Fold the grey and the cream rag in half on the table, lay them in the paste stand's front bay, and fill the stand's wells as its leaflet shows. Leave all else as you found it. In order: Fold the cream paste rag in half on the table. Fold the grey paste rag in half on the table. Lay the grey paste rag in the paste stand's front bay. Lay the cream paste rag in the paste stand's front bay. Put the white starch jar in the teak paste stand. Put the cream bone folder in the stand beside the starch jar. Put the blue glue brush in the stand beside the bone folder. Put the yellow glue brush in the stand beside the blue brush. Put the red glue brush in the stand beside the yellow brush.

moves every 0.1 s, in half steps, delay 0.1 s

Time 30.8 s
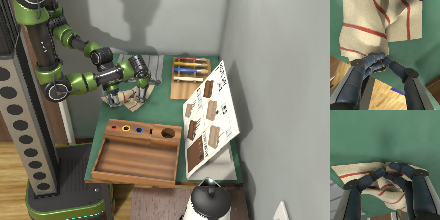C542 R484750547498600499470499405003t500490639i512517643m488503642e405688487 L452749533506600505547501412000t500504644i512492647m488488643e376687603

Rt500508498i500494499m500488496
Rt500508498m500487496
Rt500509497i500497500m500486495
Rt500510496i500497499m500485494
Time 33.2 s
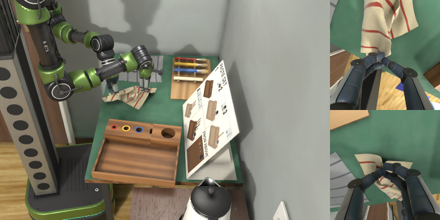C542 R487738548500600502477502403000t500493642i512504643m488501646e408688489 L452736538505600507541505409000t500501643i512491648m488488643e374687603

R536428543522490494500 L496436574524522505500
R531438552526498495500 L496448580528522504500
R527446558531504494500 L498456582532522503500
R522456556530506496500 L497464578532522503500
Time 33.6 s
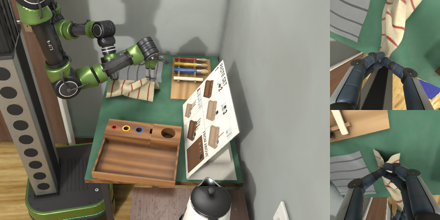C542 R494726554503599512485513402000t500493642i512504643m488501647e414687492 L451725549505598517530515406000t500500643i512491648m488488643e373687603

R519464551528508495500 L497468570529518502500
R513474541521506498500 L498476553523514500500
R506484524515504498500 L499486533
L500494516508504500500
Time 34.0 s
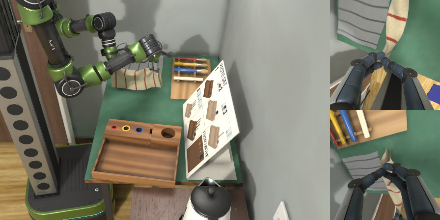C542 R498718564506596529482530406000t500493642i512504643m488501647e416687493 L451718563507594533518532407000t500500643i512491648m488488643e373687602

R499498504 L498496506
hold
hold
hold
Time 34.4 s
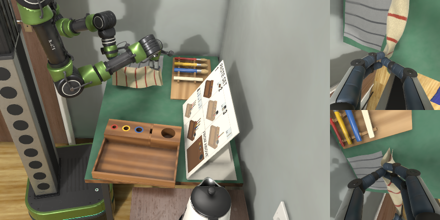C542 R499717566507594532481533407000t500493642i512504643m488501647e416687493 L451718566507593536516535408000t500500643i512491648m488488643e373687602

hold
L498500499
hold
hold
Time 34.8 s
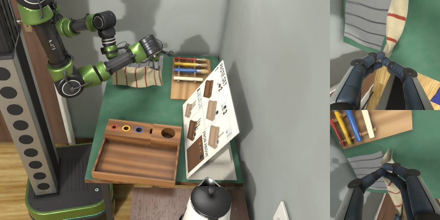C542 R499717566507594532481533407000t500493642i512504643m488501647e416687493 L451717565507593537516535408000t500500643i512491648m488488643e373687602

hold
hold
hold
hold
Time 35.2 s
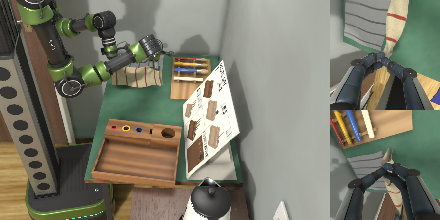C542 R499717566507594532481533407000t500493642i512504643m488501647e416687493 L451718565507593537516535408000t500500643i512491648m488488643e373687602

hold
hold
hold
hold
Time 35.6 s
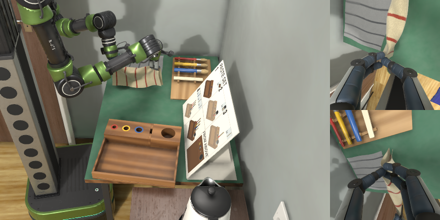C542 R499717566507594532481533407000t500493642i512504643m488501647e416687493 L451718565507593537516535408000t500500643i512491648m488488643e373687602

hold
hold
R498518485504500501500 L498520485504500501500
R500540469510500501500 L498540470510500503500
R500560448514500502500 L496560449512500503500
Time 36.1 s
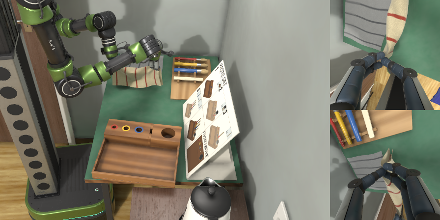C542 R499717566507594532482533407000t500493642i512504643m488501647e416687493 L451718565507593537516535408000t500500643i512491648m488488643e373687602

R500568434514498502500 L496570434513500504500
R499570421512498503500t500515492 L497572422509498505500
R498570416509498505500 L497570416507498504500
R498568412507498504500 L497568414505498504500
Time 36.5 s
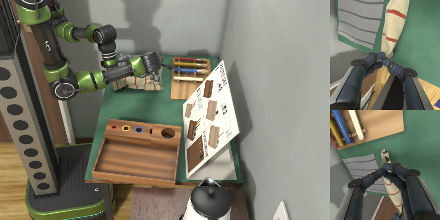C542 R499727558505592539482539410000t500493642i512504643m488501647e411687490 L451727558505590543516541410000t500500643i512491648m488488643e379688600

R498568412505498504500 L495568413503498503500
R498566412505498504500 L495566413503498503500
R497564414505498504500 L495564413503498503500
R496556424505500504500 L496556424
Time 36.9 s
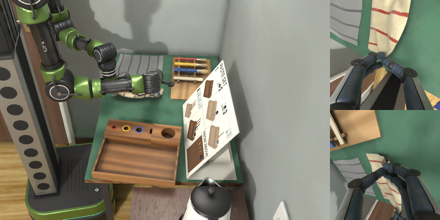C542 R499739542502590543482543412000t500493642i512504643m488501647e410688488 L450740542502588547516546413000t500500643i512491648m488488643e386688593

R498544439m500482490 L498544439501500502500t500483490
R497524460502500501500t500508496i500498499m500490494 L497526460t500491494i500514493m500504499
R499508475t500496501i500508502m500506498 L497510474t500508500i500500497m500497502
R498498485500498500500t500487504i500515504m500517500 L497498487t500519502i500490499m500492503
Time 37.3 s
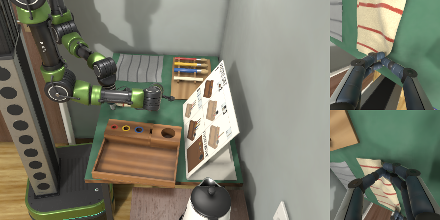C542 R499747532501589546481545413000t500493642i512504643m488501647e410688488 L450747532501588548516548413000t500500643i512491648m488488643e392687586

R499492489t500484504i500515504m500519500 L499492489t500521503i500488499m500492503
R498490491m500516501 L498490491t500518503i500488501
R498490491t500495501i500504501m500508501 L498490491t500507501i500494500
Rt500499500i500501500m500502500 L498494493i500498500
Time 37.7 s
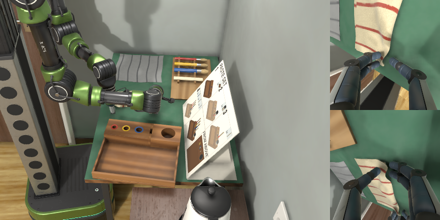C542 R499747529501589546482545413021t500480646i512519647m488518646e411688487 L450747529500588548516547413021t500520645i512482646m488481646e393687584

Lt500499500
hold
hold
hold
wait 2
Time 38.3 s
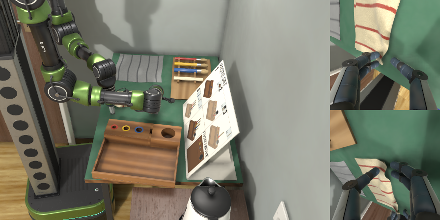C542 R499746528501589546482545413024t500479646i512520647m488520646e411688487 L450747528500588548516547413024t500521645i512480646m488480647e393686584

L499498504
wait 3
R498498501
hold
R498496501t500498500i500502500m500502500 L498498499t500502500i500498500m500498500
R498490499492500500500 L497492497494500500500
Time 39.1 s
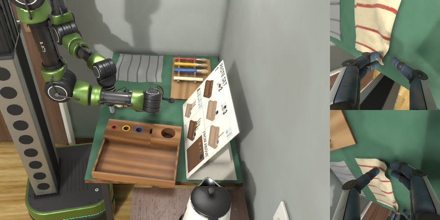C542 R499746528501589546482545413024t500479646i512520647m488520646e411688487 L450747528500588548516547413024t500521645i512480646m488480647e393686584

R499482498485500500500 L498482493485500500500
R498474493479500500500 L498474493480498498500
R498470493477502500500t500496500i500504500m500504500 L498470493475498499500t500504500i500496500m500496500
R498468499475502499500t500488500i500512500m500512500 L498470501473500499500t500512500i500488500m500488500
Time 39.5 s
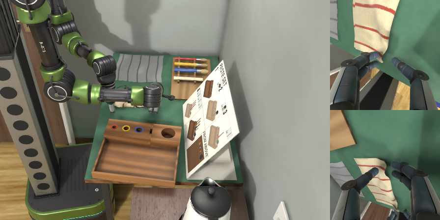C542 R499744527500592539482538409028t500477646i512522647m488522646e410688488 L450744527500591541516540410028t500523645i512478646m488478647e392687586

R498470514475502499500 L498470516475500499500
R499476549477500500500 L498476551478500498500
R500482587480500498500 L497482591482500497500
R500488618484500498500 L497488622487502496500
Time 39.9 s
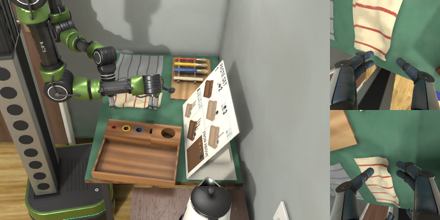C542 R499740530501597526481526405050t500466646i512533647m488533647e409688488 L450740530501596528516528405050t500534646i512467647m488467647e388688592

R502488635485502494500 L497490638489502495500
R500490641487502494500 L495490644489502495500
R501490644487502494500 L495490644489502495500
R499490643487502494500 L495490644489502495500
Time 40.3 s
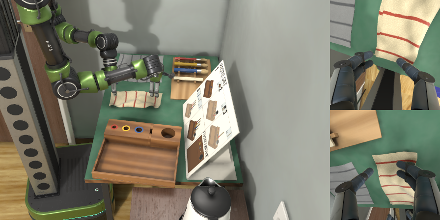C542 R500738551503599517481517403051t500465646i512534647m488534646e414687491 L450738552503598521516520403051t500535646i512466646m488466647e374687602

R501490644487502494500 L495492644489502495500
R501490644489502495500 L497492645489500495500
R501490646489502495500 L497492643489500495500
R501490644487502494500 L497490645491502495500
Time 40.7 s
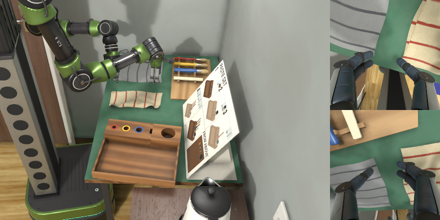C542 R500737574505599509480510403051t500465646i512534647m488534646e423685500 L450737576506599513515512402051t500535646i512466646m488466647e360685601

R499488643487502494500 L495490644491502495500
R500488641487500494500 L497490643491502495500
R501490637489500495500 L497492638491502495500
R501490616491500495500 L498494620493502496500
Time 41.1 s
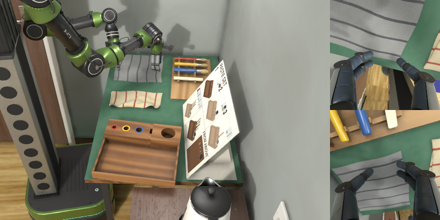C542 R501736598508600501479503402051t500465646i512534647m488534646e432679515 L450735599509599506515505401051t500535646i512466646m488466647e358684590

R499492591493502496500 L496494595494502498500
R497492555 L498496558
L498496529500500500500
R498496506
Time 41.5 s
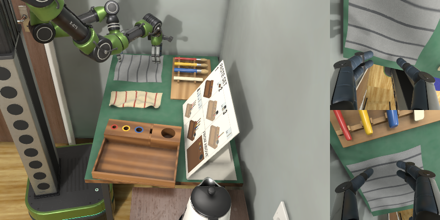C542 R501735612510599496479499402051t500465646i512534647m488534646e438672529 L450735613511599502514501401051t500535646i512466646m488466647e366686586

hold
hold
hold
hold
L499500498
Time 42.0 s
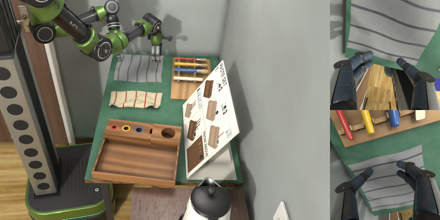C542 R501735612510599497478499402051t500465646i512534647m488534646e438671530 L450735614511599503514501401051t500535646i512466646m488466647e367686586

R499498496 L499500496
hold
hold
hold
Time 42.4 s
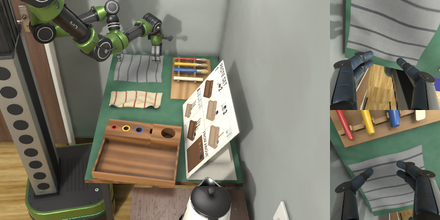C542 R501735612510599497479499402051t500465646i512534647m488534646e438671529 L450735614511599503514501401051t500535646i512466646m488466647e367686586

hold
R500522492502500507500 L499520496498502508500
R501544488503500513500 L500544494498502516500
R502562486503502518500 L500562494497502518500
R503566488504502516500 L500566494498502516500
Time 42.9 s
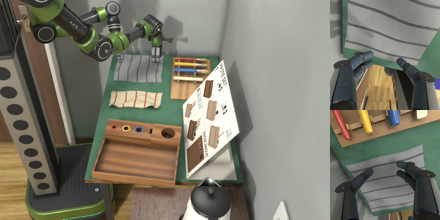C542 R501738611507600497479499402051t500465646i512534647m488534646e439671529 L449738613507600502514501401051t500535646i512466646m488466647e368686587

R502562492 L497562495
R500552494 L497552497
R499532498 L497534497499502502500
R497516497
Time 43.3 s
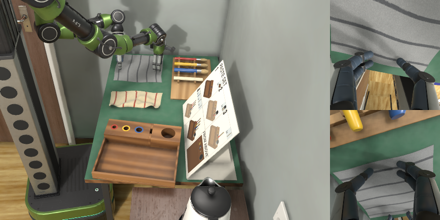C542 R502748610500600499478499403051t500465646i512534647m488534646e443668531 L450748613500600501513501401051t500535646i512466646m488466647e371687589

hold
hold
hold
Rt500505500i500495500m500495500 Lt500495500i500505500m500505500
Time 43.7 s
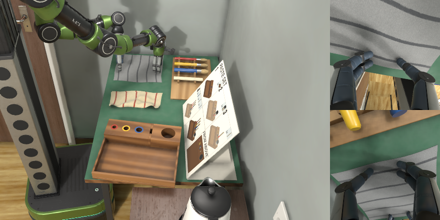C542 R502749611501600500478500403051t500465645i512534647m488534646e444667532 L449749613500600501512501401051t500535645i512466646m488466646e372687589

hold
hold
Rt500499500i500499500m500495500 Lt500501500i500505500
Rt500499500m500495500 L498506499i500505500m500505500
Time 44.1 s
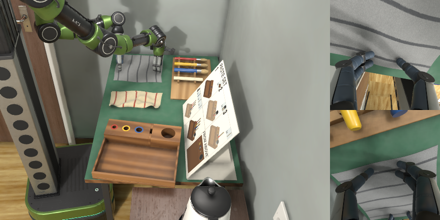C542 R502749611501600500478500403048t500466646i512534647m488529646e444667532 L449749613500600501512501401049t500534645i512469647m488466647e372687589

Rm500495500 Lm500501500
Rm500495500 Li500505500
Rm500495500 L499506498500500500500i500505500m500499500
Rm500495500
Rm500495500 Lt500499500i500501500m500501500
Rm500499500 Lt500490498i500508498m500507499
Rt500510498i500493499m500492498 Lt500481495i500515496m500514497
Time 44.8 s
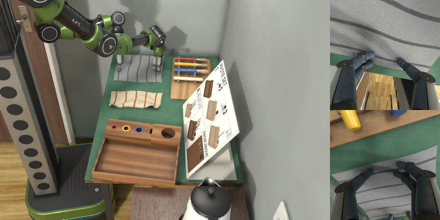C542 R502749610500600499478499403047t500465645i512533647m488525647e444667532 L449749613500600501512501401050t500535645i512470647m488467646e372687589

Rt500519495i500486497m500486495 Lt500475493i500520495m500519496
Rt500525492i500481495m500480493 Lt500479494i500519495m500520496
Rt500521493i500479495m500483494 Lt500486496i500514497m500519496
Rt500513496i500479496m500488497 Lt500491498i500511498m500514497
